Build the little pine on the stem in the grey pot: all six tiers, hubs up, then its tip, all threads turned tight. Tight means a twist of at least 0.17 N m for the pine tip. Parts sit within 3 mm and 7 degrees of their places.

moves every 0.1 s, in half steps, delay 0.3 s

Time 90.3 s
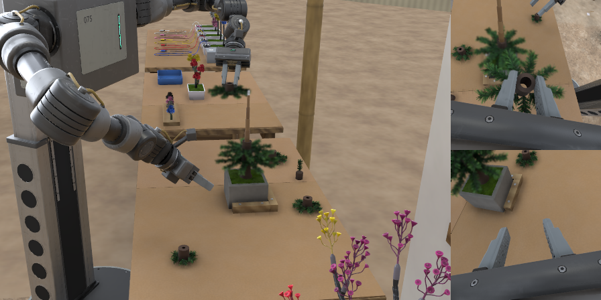C523 R487665571563567538552500415050e422587491 L505620662489567427401500515026e482568768

R464554416e440512486 L528450404
R468550427e451508489 L523472397
R477538448e470506494 L520494396
R487524470 L513514412
L505524441
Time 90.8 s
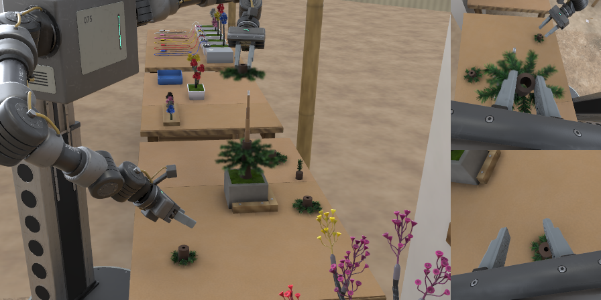C523 R477679548563567539552500415050e400593483 L514602641488567427401500515026e500558752

R498500499 L501524471
hold
hold
hold
hold
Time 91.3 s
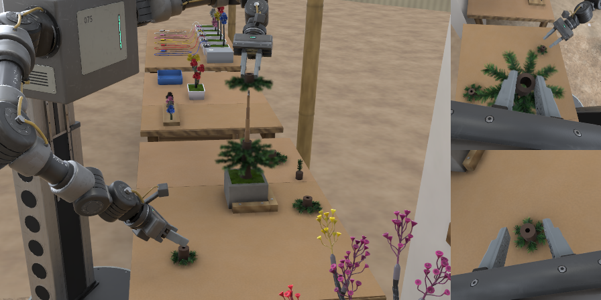C523 R474685540563567539552500415050e396594482 L518604621489567427401500515026e512558734

L498506499
L498514499
L499530502
L499546502
L500564500
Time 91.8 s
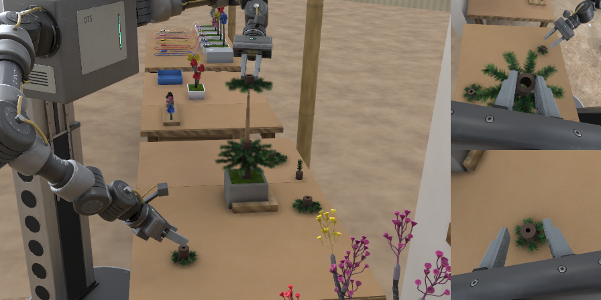C523 R474685540563567538552500415050e396594482 L517605622489567427401500515026e512558734

L500576500
L500580500
L499582502
L499578502
L500574500e502534492
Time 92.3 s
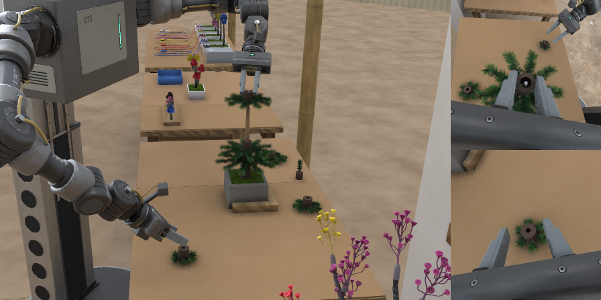C523 R474685540563567538552500415050e396594482 L517619622489567427401500515026e513566734

L500564500
L500558500
L500546500
L500534500
L500518500
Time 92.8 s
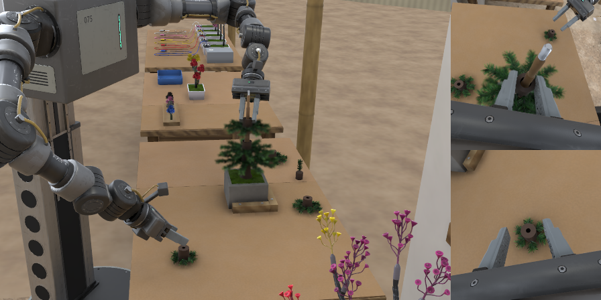C523 R474685540563567538552500415050e396594482 L517639622489567427401500515026e513576732

hold
hold
hold
L500502500502500501524
hold
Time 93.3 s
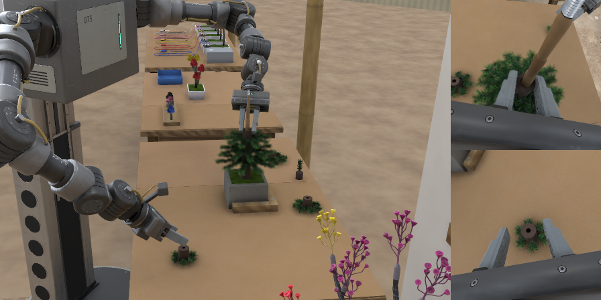C523 R474685540563567538552500415050e396594482 L517646622489567426401500515026e513580732

hold
hold
hold
hold
L499496504
L502484517
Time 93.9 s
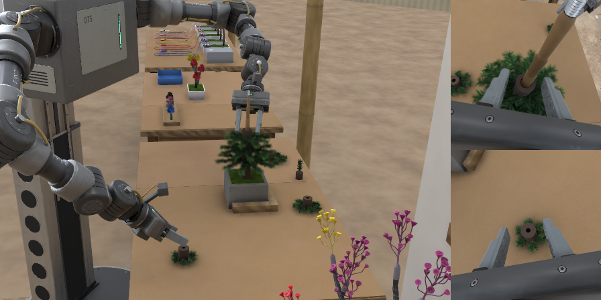C523 R474685540563567538552500415050e396594482 L517646622489567427401500515050e513580731

L504470532
L506464539
L509470544
L513486553
L518508565
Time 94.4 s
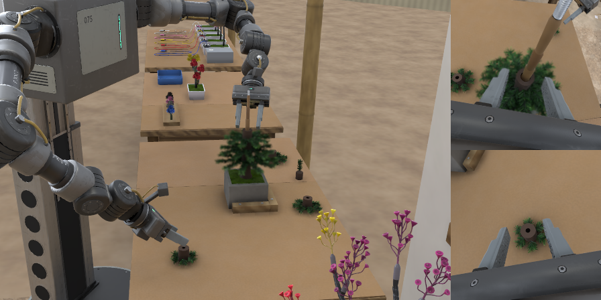C523 R474685540563567539552500415050e396594482 L518642626489567427401500515050e512578735

L524526579
L528534588
L532540591e463500546
L532544589e470500535
L533548587e474504528
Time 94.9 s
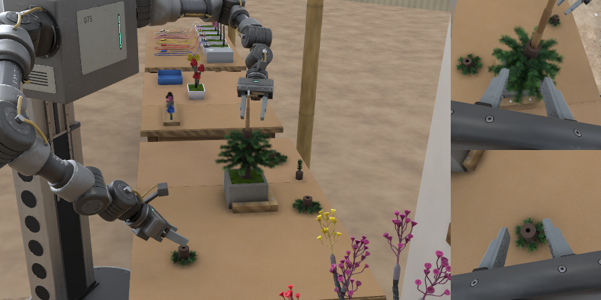C523 R474685540563567539552500415050e396594482 L523643643489567427401500515050e504576747

L531552585e482508520
L532556583
L532558583
L531558579
L531562579
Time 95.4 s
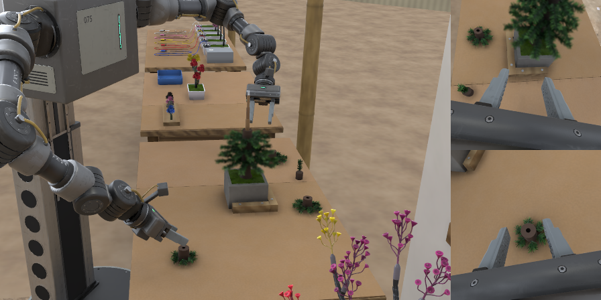C523 R474685540563567538552500415050e396594482 L531655667488567427401500515050e497577755

L532564575
L532566573
L531566570
L529562564
L523550547
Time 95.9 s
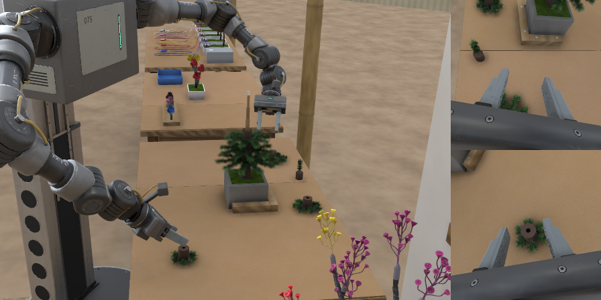C523 R474685540563567538552500415050e396594482 L539672688488567427401500515050e496582755

L516534533
L508516517
hold
hold
L498514493
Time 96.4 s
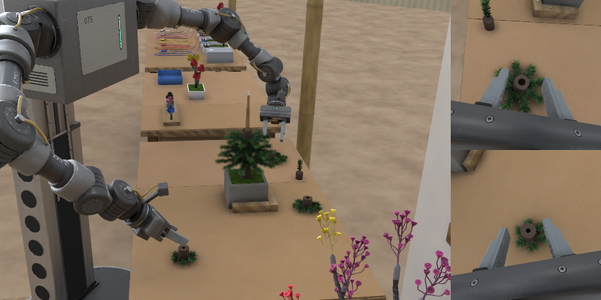C523 R474685540563567538552500415050e396594482 L545684701488567427401500515050e500591749

L498528485
L499538481
L499542481
L499536489
L500526494
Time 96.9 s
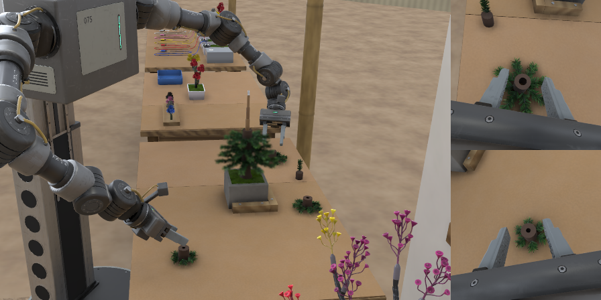C523 R474685540563567538552500415050e396594482 L545689699489567427401500515050e500593747

hold
hold
L499500502
L499500502500500500460
L500500500500500500460
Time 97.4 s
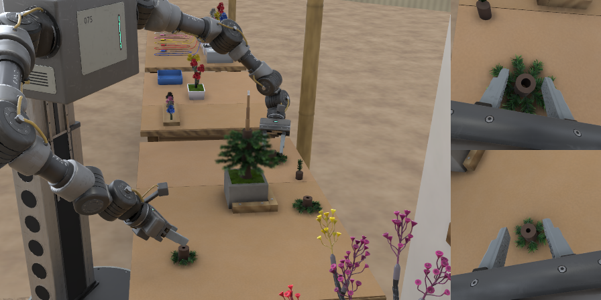C523 R474685540563567538552500415050e396594482 L545695697489567427401500515050e501600742

L500500500500500500460
L500500500500500500467
hold
hold
hold
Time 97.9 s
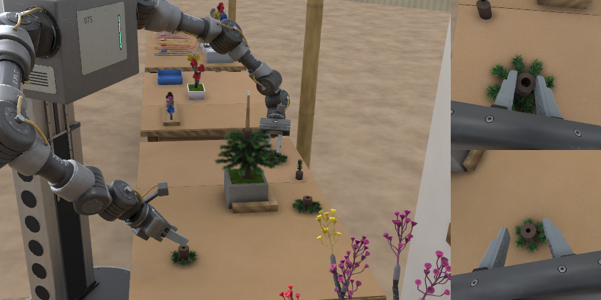C523 R474685540563567538552500415050e396594482 L545696697489567427401500515027e501600742

hold
L498476499
L499450498
L499426489
L495410478
L491400471
L490396466
L489396462
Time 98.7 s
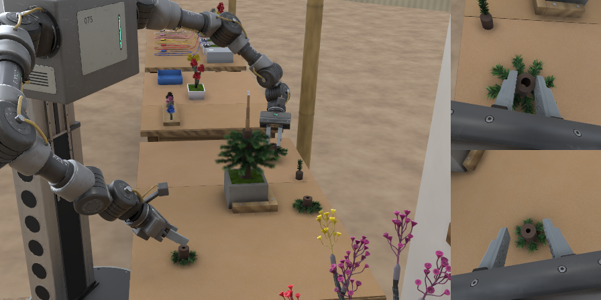C523 R474685540563567538552500415050e396594482 L545686696489567427401500515027e500592747

L490398458
L487400455
L486400453
R500500500 L484402450
L483404448
